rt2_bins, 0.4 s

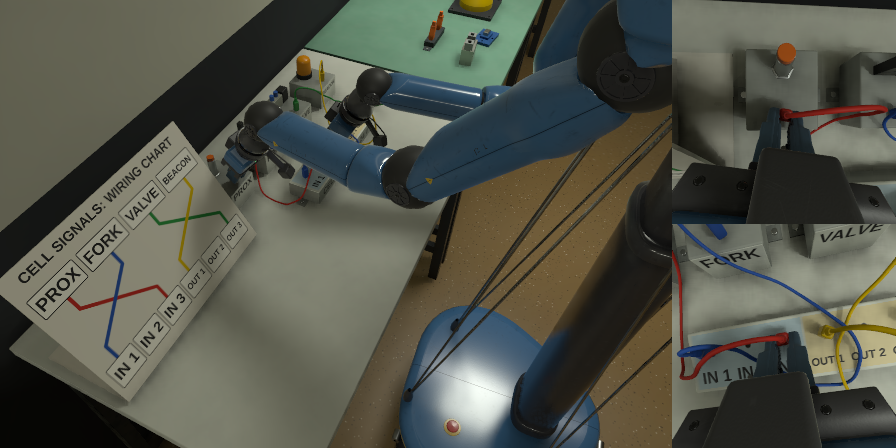R 563 -138 70, 50 -3 -87, -7 -100 0, 12. L 704 49 91, 48 -12 -87, -24 -97 0, 12. Base. Camera 182 736 886, 25 -60 -76, -93 -37 -1

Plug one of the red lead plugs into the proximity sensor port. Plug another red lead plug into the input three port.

0 128 128 117 128 127 128 255 128 128 117 128 127 128 255 128 128 128
